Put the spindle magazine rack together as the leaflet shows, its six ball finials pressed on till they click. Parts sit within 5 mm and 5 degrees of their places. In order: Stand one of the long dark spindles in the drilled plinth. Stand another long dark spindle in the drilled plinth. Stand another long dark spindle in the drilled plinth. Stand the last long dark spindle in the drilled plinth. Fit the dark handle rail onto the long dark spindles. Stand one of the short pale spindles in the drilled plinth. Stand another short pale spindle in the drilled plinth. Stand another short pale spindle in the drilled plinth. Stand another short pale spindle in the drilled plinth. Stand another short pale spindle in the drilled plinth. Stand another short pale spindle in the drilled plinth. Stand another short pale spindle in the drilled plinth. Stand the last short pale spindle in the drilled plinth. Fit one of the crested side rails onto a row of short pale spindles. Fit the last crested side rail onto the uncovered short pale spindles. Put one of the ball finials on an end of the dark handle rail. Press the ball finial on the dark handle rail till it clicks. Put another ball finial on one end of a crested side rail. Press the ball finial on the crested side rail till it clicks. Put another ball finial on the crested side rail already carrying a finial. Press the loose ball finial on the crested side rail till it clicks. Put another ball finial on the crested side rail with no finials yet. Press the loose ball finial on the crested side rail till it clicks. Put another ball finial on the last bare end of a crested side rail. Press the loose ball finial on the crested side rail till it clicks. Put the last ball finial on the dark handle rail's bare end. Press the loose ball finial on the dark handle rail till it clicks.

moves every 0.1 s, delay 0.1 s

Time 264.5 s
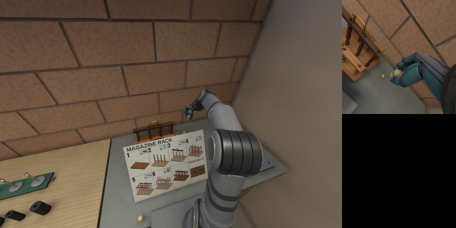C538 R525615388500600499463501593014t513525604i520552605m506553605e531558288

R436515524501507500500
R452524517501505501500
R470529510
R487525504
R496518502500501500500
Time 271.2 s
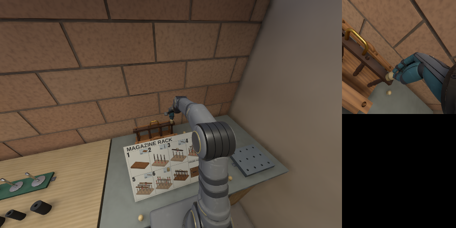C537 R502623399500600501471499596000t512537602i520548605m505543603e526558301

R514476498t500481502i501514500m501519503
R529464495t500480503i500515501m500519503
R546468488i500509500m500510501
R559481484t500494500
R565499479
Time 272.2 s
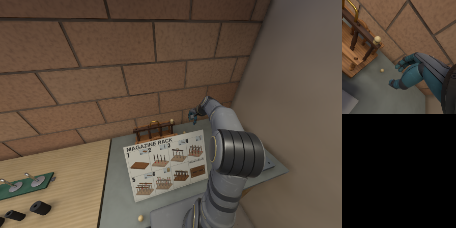C538 R536624385500600501472499596033t513516604i520562605m505563606e533557286

R557540470
R556541470
R555543470
R554545469
R552546469
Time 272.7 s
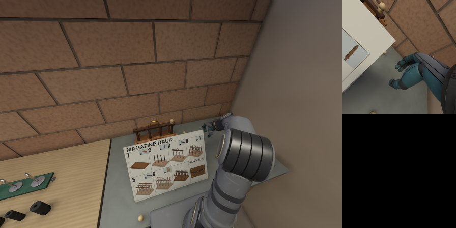C538 R558640373500600500472500596034t513516604i520562605m505563606e537557286

R549549470
R545552473
R538554477
R526550484
R515541491
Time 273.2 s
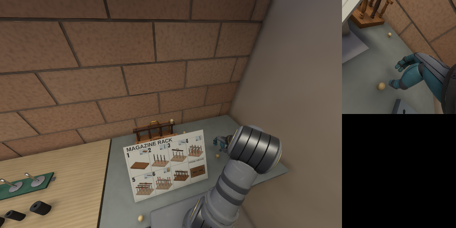C538 R576660362500600500472500596034t513516604i520562605m505563606e547562292

R506527496
hold
R500505500
hold
hold
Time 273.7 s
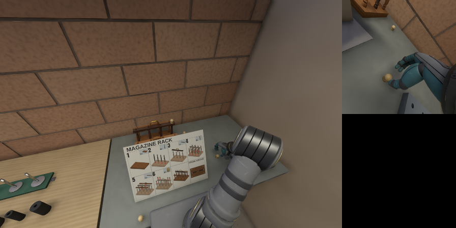C538 R579669360500600500472500596034t513516604i520562605m505563606e553565295

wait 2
R500510501
R501520502
R501529502
R501530502t500503500i500497500m500497500
R500524501i500499500m500498499
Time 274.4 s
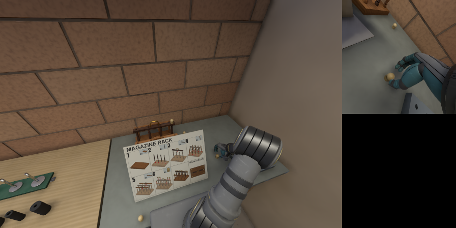C538 R579674360500600500472500596034t513516604i520562605m505563606e556568298

R500516500t501507499i500497500m500496499
Rt500499500i500499500m500499500
R500503500t500503500i500498500m500498500
Rt500500501
Rt500502500i500498500
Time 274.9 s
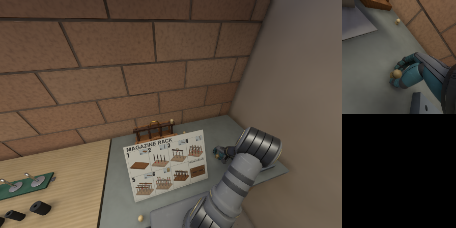C538 R579680360500600500472500596027t513520604i520559605m505559605e559571300

Ri500498500m500498500
Rt500505500i500495500m500496500
Ri500495500m500496500
Ri500495500m500496500
Rt500504500i500495500m500496500
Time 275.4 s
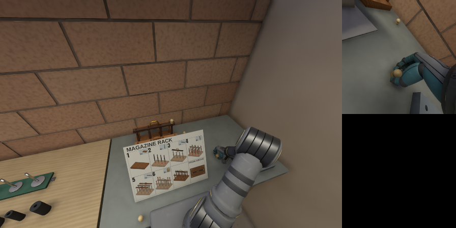C538 R579680360500600500472500596017t513525605i520554605m505554605e559571300

Rt500501500i500499500m500501500
Rt500506498i499498499m500499499
Rt501510497i499496498m500497498
hold
Ri499494498m500496499
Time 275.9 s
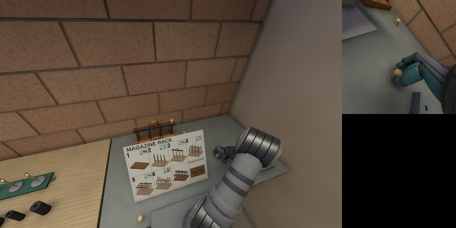C538 R579680360500600500472500596014t513527604i520553605m505553604e559571300

hold
Rt501507498i499495499m500497500
Rt501505499i500496499m500498500
hold
hold
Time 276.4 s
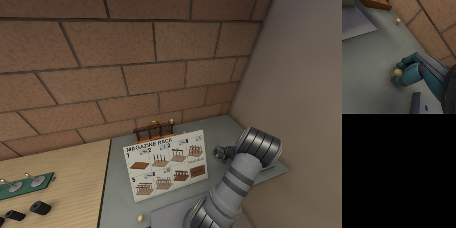C538 R579680360500600500472500596014t513526604i520553605m506553605e559571300

R500489501t501506498
R499476501
R496459505500501500500
R491448510500502500500
R485441517500503500500
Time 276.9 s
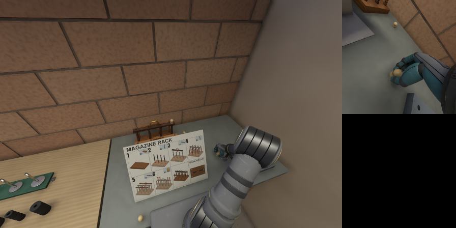C538 R578670362500600500473500596014t513526604i520553605m506553605e554566296

R480438523500504500500
R476438527500504500500
R473438530500505500500
R470440530500505500500
R467442530500505500500
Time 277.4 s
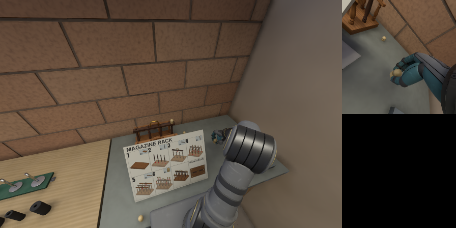C538 R570648370500600500477500597014t513526604i521553605m506553605e543560291

R462445528500505501500
R456448525500506501500
R449453521500506501500
R443457517500506500500
R438465512500506500500
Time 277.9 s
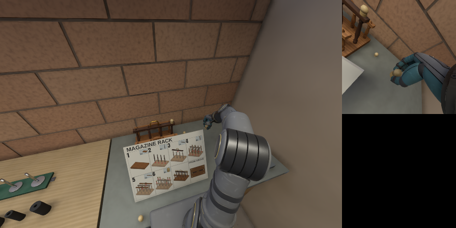C538 R552626381500600500485500599014t513526604i520553605m506553605e534557285

R434472508500506500500
R431481504500506501500t501507499i499495499m500497499
R430490501500505501500t502508498m500497498
R431504497500505501500t502509498
R434518494500505500500
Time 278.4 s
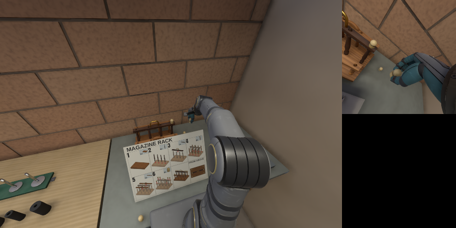C538 R528619383500600500492500600014t513526604i520553605m506552605e530556281

R441533492500504500500i499494498
R449542492500504501500t501508498
R466544494
R480540496
R492529498500501500500
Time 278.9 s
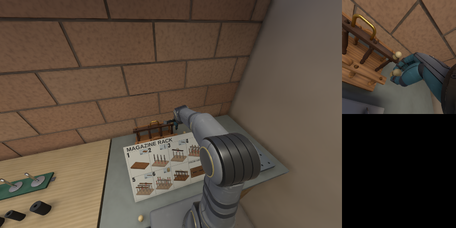C538 R507632380500600500497500600014t514526604i520553605m506552604e527556282

R498518500
R500510500
hold
hold
hold
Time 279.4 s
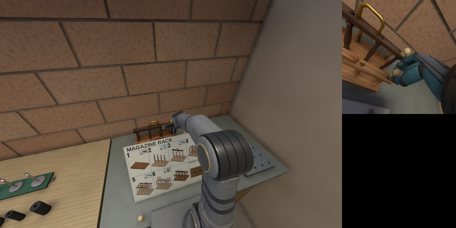C538 R506638380500600500498500600014t514526604i520553605m506552604e526557285

hold
R501507501
R501513501
R501519500
R500520500
R500514500
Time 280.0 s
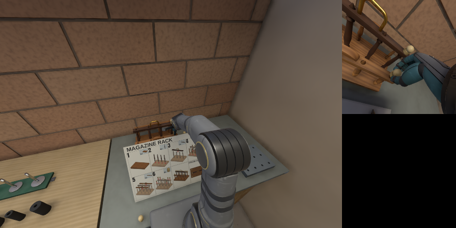C538 R506642380500600500498500600014t514526604i520553605m506552604e526557287

hold
hold
hold
R500490500
R498478500
R488465498
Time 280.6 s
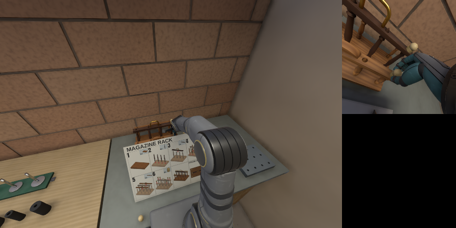C538 R506644380500600500498500600014t513526604i520553605m506552604e526558287

R475459495
R458461491
R446465488
R439472484
R435478482
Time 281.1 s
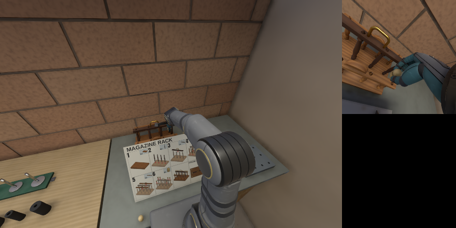C538 R493629377500600500498500600014t513526604i520553605m506552604e524556282

R434484479
R433490478
R433497478
R433504479
R437516481
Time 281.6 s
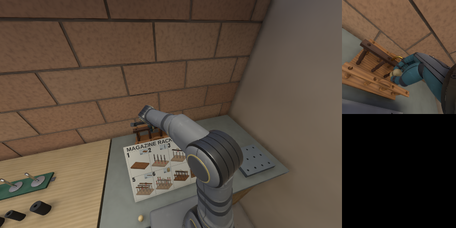C538 R467624369500600500498500600014t513526604i520553605m506552604e518558285

R445527483
R461534488
R478534493
R491526498
R498517500
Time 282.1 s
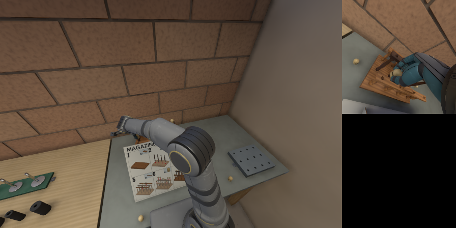C538 R449635363500600500498500600014t513526604i520553605m506552604e510562291

R500510500
hold
hold
Rt500509497m500498500
hold
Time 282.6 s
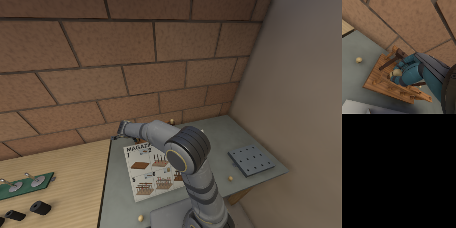C538 R449639363500600500498500600014t513526604i520553605m506552604e509562292

R501500501
hold
hold
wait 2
R502500501t502508498
hold
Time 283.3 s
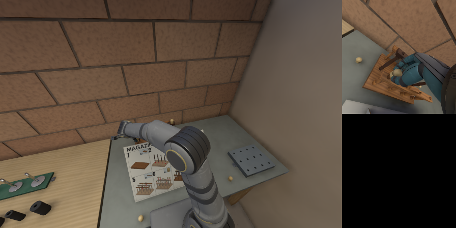C538 R449639363500600500498500600014t512527604i521553605m506553605e509562292

hold
hold
R501499500
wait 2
R500506500
R499512500e499503506
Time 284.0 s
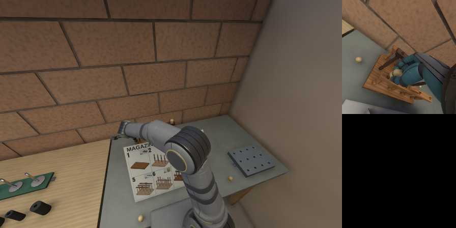C538 R449639363500600500498500600014t513526604i521553605m506553605e509562292

R499518500
R500518500
R501513500
R501508500
hold
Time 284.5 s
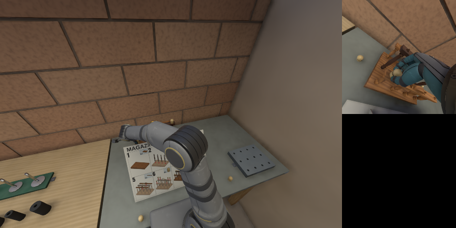C538 R449644363500600500498500600014t513526604i520553605m506553605e508563294

hold
hold
R500500501
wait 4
Rt503509498i498494498
hold
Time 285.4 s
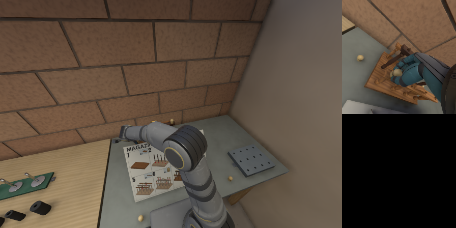C538 R448644363500600500498500600014t513526604i520553605m506552605e508564294

hold
Rt502508498
R501500501t501504499i500497499m500499499
Rt499500500i501500500m500501500
Rt500499500i500501500
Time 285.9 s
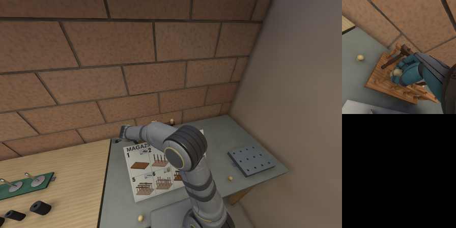C538 R449644363500600500498500600015t514526605i520554605m506553605e508564294

Rt500498500i500502500m500502500
Rt500498500i499502500m500503500
Rt500497500i500503500m500504500
Rt500494500i500505500m500506500
hold
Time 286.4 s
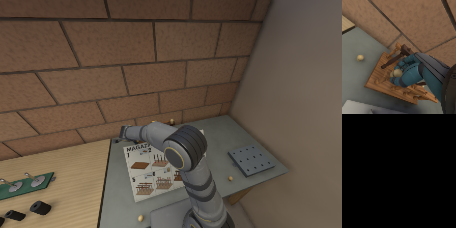C538 R449645363500600500498500600022t513523605i520557605m506557605e508564294

Rt499496500
hold
R501496501
R501490502t500502500
R502483503t500506500i500495500m500496501
R502478502t500506500
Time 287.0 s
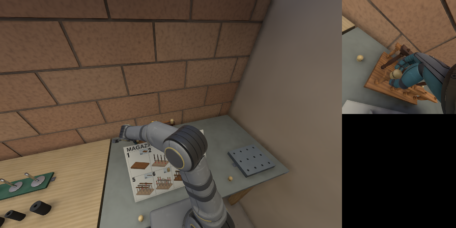C538 R449644363500600500498500600030t513518605i520560605m506561605e509563294

R501480501t500506500i500495500m500495500
Rt500502500
Rt500507498i500496499m499496498
R501498501t500502500i500497500m500497500
Rt500504500i500496500m500496500
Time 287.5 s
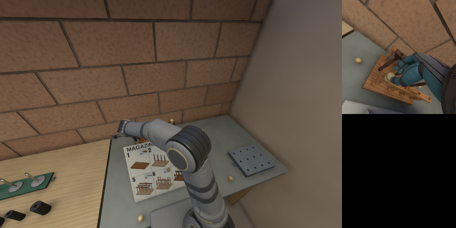C538 R449637364500600500498500600016t513526604i520554605m506555605e510562293

Ri500496501m500497501
Rt500504500i500495500m500496500
Ri500496500m500495500
Rt500506498i499496499m500497499
Rt501514495i498493497m499494497
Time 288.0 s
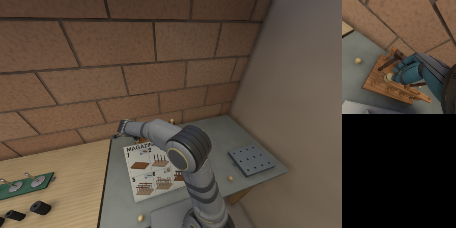C538 R449637364500600500498500600004t513531604i520547605m505548605e510562292

Rt500502499i500498499m500499499
Rt501508497i500495498m500496498
Rm500496499
Rt501508497i499495498
R501503500t500499501i499500500m500501501
R501508500t500495502i500502501m500503502
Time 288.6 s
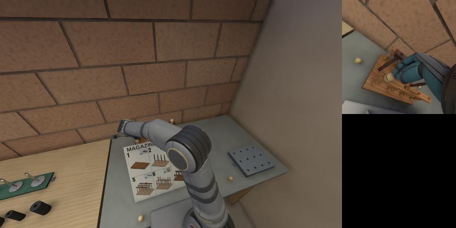C538 R449637364500600500498500600000t513537602i520544604m505544603e510562292

R501513500t500497501i500501501m500501501
R501516501t500496502i500502501m500502501
R501516501t500496502
Rt500496502i500501500
Rt500494502m500501501
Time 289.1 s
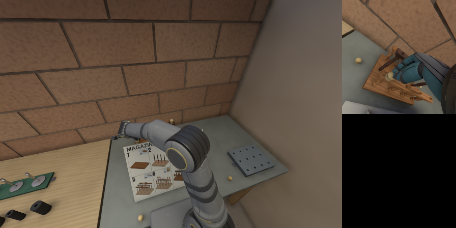C537 R449635365499600501497499600000t513536603i520546605m505546604e510559295

Rt500493502
Rt500492502
Rm501502502
R501513501t500487502i500504500m501506502
R501503501t500480502i500510500m501514502
R499490499t500472501i500515500m501522501
